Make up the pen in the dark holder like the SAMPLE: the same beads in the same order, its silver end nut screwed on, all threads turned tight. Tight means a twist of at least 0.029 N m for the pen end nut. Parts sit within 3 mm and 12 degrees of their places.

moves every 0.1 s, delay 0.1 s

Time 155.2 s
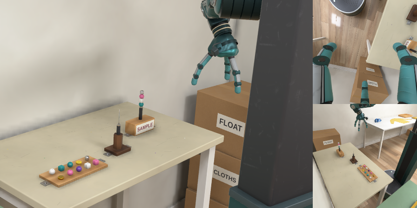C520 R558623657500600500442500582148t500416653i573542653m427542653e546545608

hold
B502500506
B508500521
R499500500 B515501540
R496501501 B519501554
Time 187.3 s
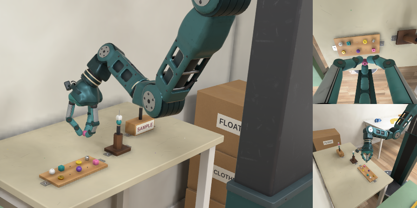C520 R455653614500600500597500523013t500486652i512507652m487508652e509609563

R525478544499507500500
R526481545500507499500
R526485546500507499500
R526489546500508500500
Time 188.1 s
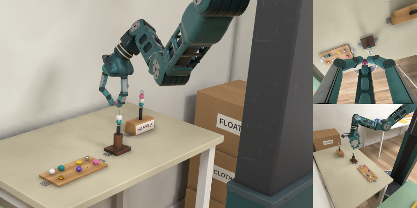C520 R476642648500600500600500502013t500486652i512507652m487508652e514595586

R504500508
hold
hold
hold
R500501499
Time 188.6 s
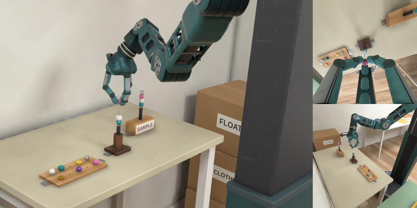C520 R477642651500600500600500499013t500486652i512507652m487508652e515593588

R500502500
R499504500
R499504500
R499504500
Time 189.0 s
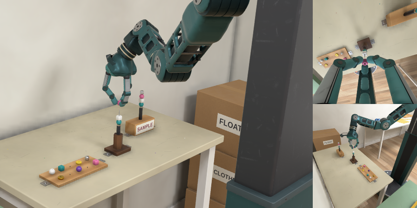C520 R477643651500600500600500499013t500486652i512507652m487508652e515593588

R500504500
R500504500
R500505500
R500506500
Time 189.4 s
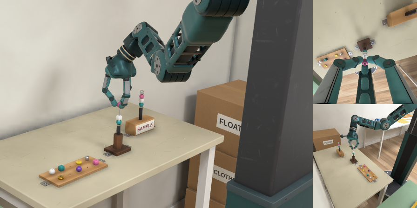C520 R477644651500600500600500499013t500486652i512507652m487508652e515593588

R500506500
R500506500
R500505500
R500505500
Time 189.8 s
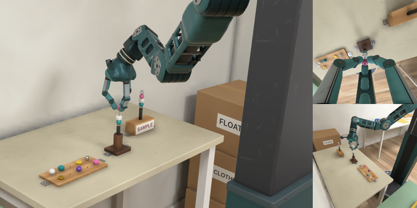C520 R477647651500600500600500499013t500486652i512507652m487508652e515593588

R500506500
R500506500
R500506500
R500505500
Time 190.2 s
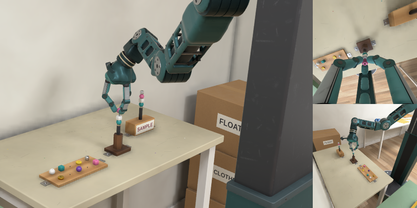C520 R477649651500600500600500499013t500486652i512507652m487508652e515593588

R500505500
R500504500
Rt500507497i489495494
hold
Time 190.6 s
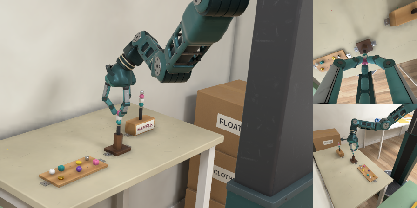C520 R477651651500600500600500499013t500486652i512507652m487508652e515593588

R499500500
hold
hold
Rt500507497i490495495m510495495
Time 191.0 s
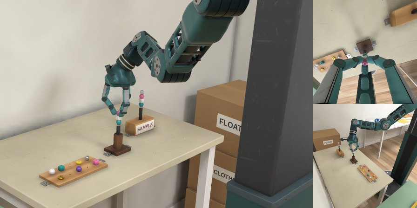C520 R477651651500600500600500499013t500486652i512507652m487508652e515593588

Rt500503499i495498498m504497498
Rt500499500i501500500m499500500
R500499500
R500497499t500498500i501501500m499501500
R500495500t500498500i502501500m498501500
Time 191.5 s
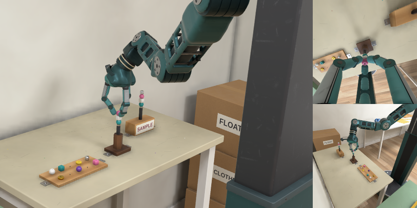C520 R477651651500600500600500499016t500484653i514508653m485508652e515593588

R500492500
R500487500500501500500
R498484496t500499500i501501500
R493484491499501500500t500499500
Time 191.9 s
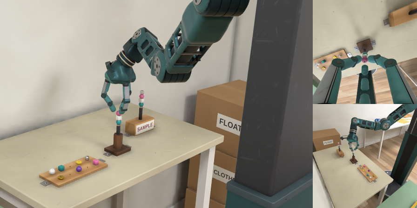C520 R477647651500600500600500499020t500482653i515509653m484509652e515594588

R484491481499502500500
R477501472500502500500
R475513467500502499500
R476521469500502500500
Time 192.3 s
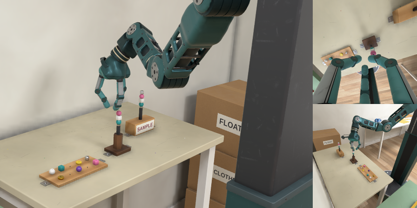C520 R469645642500600500600500496021t500481653i516509653m484509652e512599580

R478529472500503500500i501500500
R481533476500503500500
R483536479500502500500
R485537481500502500500
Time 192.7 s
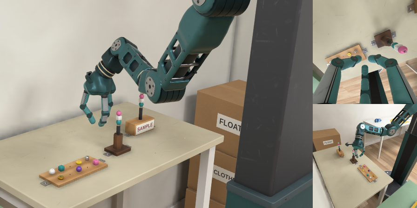C520 R461655632500600500600500493021t500481653i516509653m484509652e510604573

R487536484500502500500
R490532487500502501500
R493524491500502501500
R496516494
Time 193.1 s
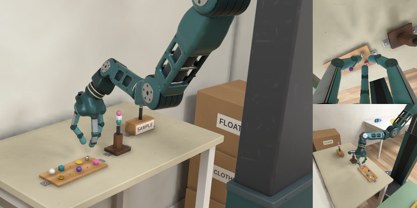C520 R455671625500600499599500490021t500481653i516509653m484509652e508606568

R498507498501501500500
hold
R500500500
hold
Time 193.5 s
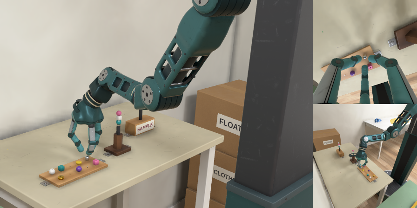C520 R454674624500600500599500488021t500481653i516509653m484509652e508606568

R500501500
R500503500
R499506500
R499509500
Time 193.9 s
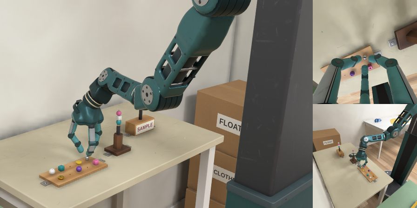C520 R454676624500600500599500488021t500481653i516509653m484509652e508606568

R500510501
R500510500
R500509500
R500507500
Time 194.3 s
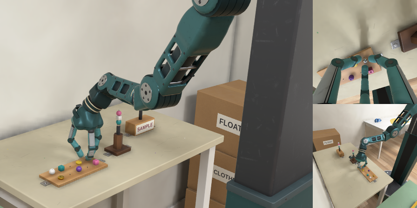C520 R454680624501600500599499488021t500481653i516510653m484509652e507605569

R500505500
hold
hold
Rt500503500i498499500m502499500
Rt500505500i496497500m504498500
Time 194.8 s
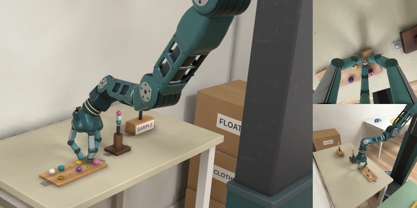C520 R454681624500600500599500488021t500482652i516509652m484509652e507605569

hold
Rt500505500i496497500m504498500
Rt500505500i495497500m504497500
Rt500503500i499500500m501500500
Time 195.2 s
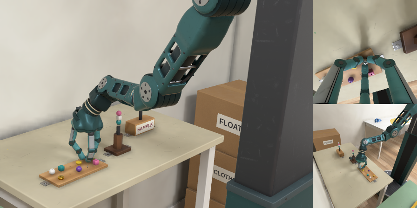C520 R454681624500600500599500488012t500487653i513507653m487507653e507605569

Rt500503498i495497497m505497497
Rt500506496i491495494m509495494
hold
R500499500
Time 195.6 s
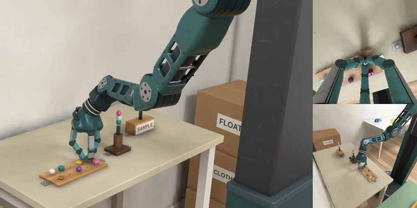C520 R454681624500600500599500488010t500488652i512507652m488507652e507605569

R500496500i492496496m508496496
R500490501
R501485501
R502477503500496500500
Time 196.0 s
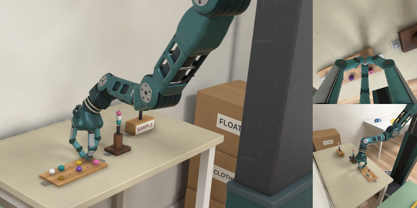C520 R454677624500600500599500488010t500488652i512507652m488507652e507606569

R504469505500492500500
R507463509500487500500
R510462512499484500500
R512463516499483500500
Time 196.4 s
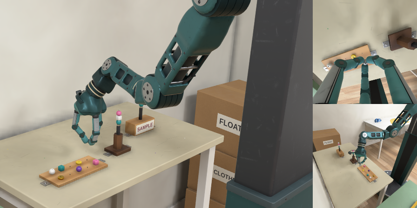C520 R457663627500600500600500505010t500488652i512507652m488507652e508604571

R515465519500483500500
R517468521500483500500
R519471523499482500500
R522475526499482499500
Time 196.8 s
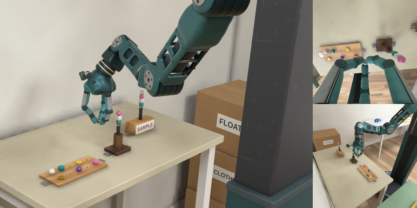C520 R464650636500600500595500530010t500488652i512507652m488507652e509597581

R523479528499483499500
R523485529500483500500
R521491527500483500500
R517495520500486500500
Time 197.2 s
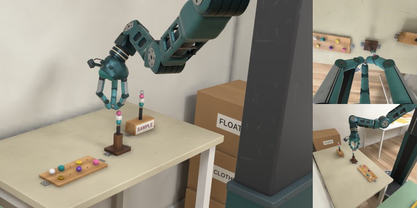C520 R474643647500600500585500553010t500488652i512507652m488507652e511585594

R511497513500490499500
R506500506500495499500
hold
hold
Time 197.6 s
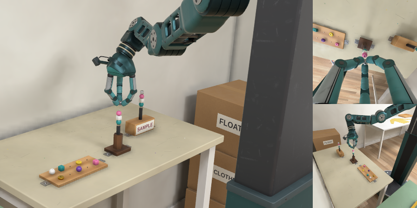C520 R477643651500600500579500561010t500488652i512507652m488507652e511578599

hold
hold
R499502500
R498503500
R498504500
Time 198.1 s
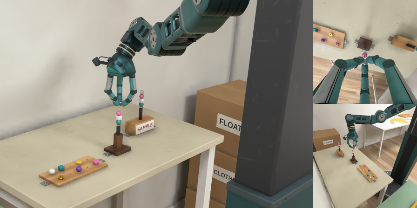C520 R477643651501600500580500561010t500488652i512507652m488507652e511577599

R498504500
R499504499
R500504500
R500505500
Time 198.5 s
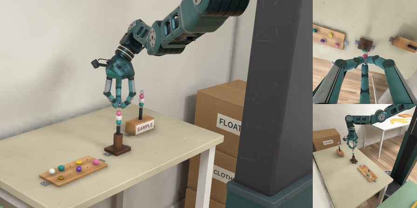C520 R476645651501600500580500561010t500488652i512507652m488507652e511577600

R500504500
R500504500
R500504500
hold
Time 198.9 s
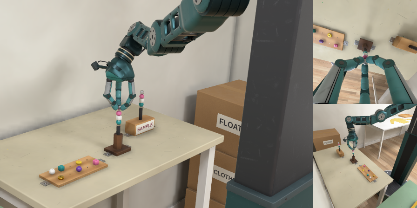C520 R476647651501600500580500561010t500488652i512507652m488507652e510575600

hold
R501501500500506500500
R501500500500514500500
R501500500500529500500
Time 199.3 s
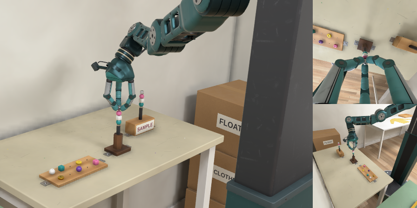C520 R477647651501600500583500556010t500488652i512507652m488507652e511579598

R501501499500542500500
R500501499500550500500
R500501499500553500500
R500501499501554500500
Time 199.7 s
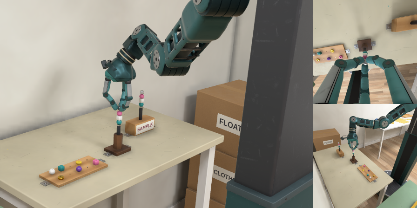C520 R477647651501600499600499499010t500488652i511507652m488507652e515594587

R499501500501554500500i492497496m508496496
R499501500501554500500i492497496m508496496
R499500500501551500500i492497496m508496496
R499498500501534500500i492497496m508496496
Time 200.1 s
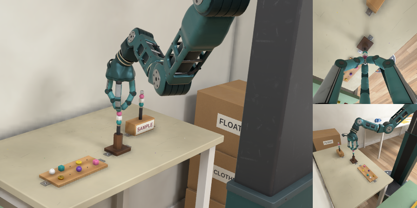C520 R477647651500600499577499436010t500488652i512507652m488507652e514601579

R499497500501514500500i492497496m508496496
R500497500i492497496m508496496
Ri491497496m508496496
Ri491497496m508496496
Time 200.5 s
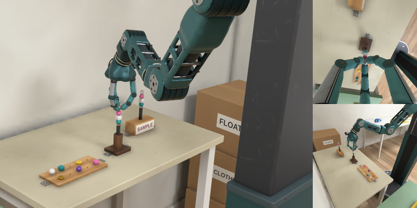C520 R477646651500600500555500416010t500488652i512507652m488507652e513602577

Ri491497496m508496496
Ri491497496m508496496
Rt500505498i492497497m507496497
R500501501t500502499i496499499m503498499
R501503500t500499500i501500500m499500500
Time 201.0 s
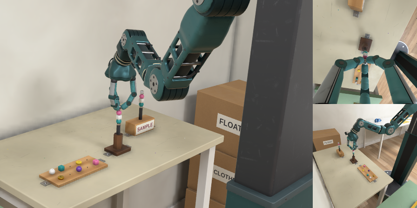C520 R477646651500600500555500416010t500488652i512507652m488507652e513602577

R501504500500499500500t500499500
R501502500499497500500t500498500i502501500m499501500
R500501500498487498500t500498500m498501500
R499501500496475496500i502501500
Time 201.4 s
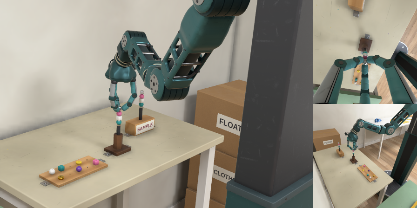C520 R477647651500600500556500417013t500487652i513508652m486508652e513602577

R499500501495462494500t500498500
R499500501495451493500t500498500
R499500500497445493500t500498500
R498500499498443493500
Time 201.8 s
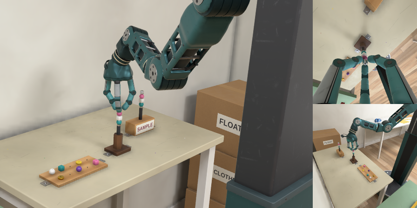C520 R477647651510599496589489455017t500484652i515508652m485509653e512596584

R499499499499443495500t500499500
R499499499500443498500
R501500499500443500500
R501500500500443500500
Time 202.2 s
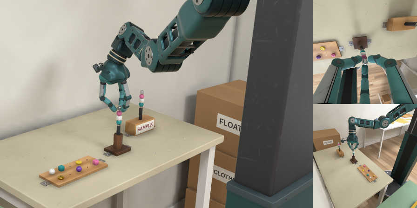C520 R477647651517598506592482535018t500483652i515509653m485509653e508586592

R501499500500443500500
R501499500500443500500
R501500499499444500500
R500499499499444500500
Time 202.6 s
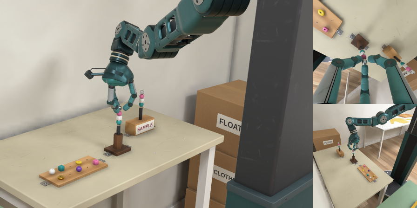C520 R477647651505598518527481594018t500483652i515509653m485509653e504575598

R500499500500443500500
R501500500500443500500
R501500500500443500500
R500499500500443500500
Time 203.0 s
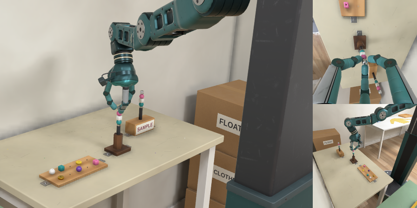C520 R477647651490598516450482585018t500483652i515509653m485509653e501572598

R500500500500443499500
R500500501500443499500
R500500501500443500500
R500500500500443500500
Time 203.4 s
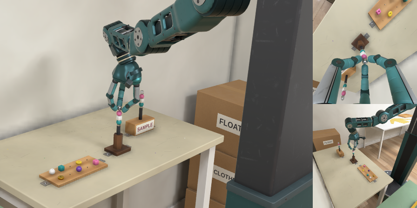C520 R477647651482598503404482521018t500483652i515509653m485509653e500579594

R500501500501443500500
R499500501501443500500
R499500501500443500500
R499500501500444500500
